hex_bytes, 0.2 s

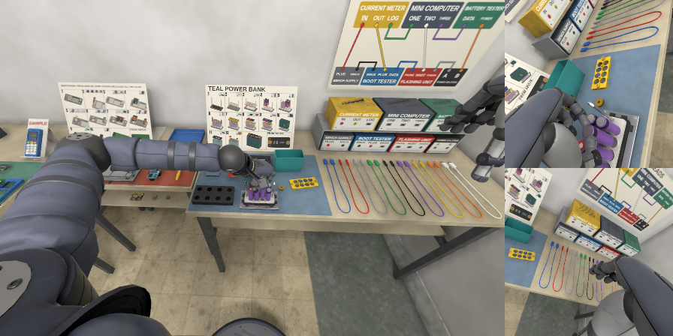R 316 180 223, 0 100 0, 34 0 94, 96, tips 15 -12 123, 21 106 124, 4 106 125, -13 107 122, -28 104 102. L 36 525 422, 2 100 1, -74 3 -67, 5, tips 18 -32 106, 18 -60 108, 6 -45 63, -10 -42 56, -22 -42 51. Base. Camera 620, 0 71 70, 100 0 0

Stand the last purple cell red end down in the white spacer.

80080080080080080000080080080080080080080080080080080080080080080080580382C800800800FFF800800800800800800800800800800800800800800800800800800
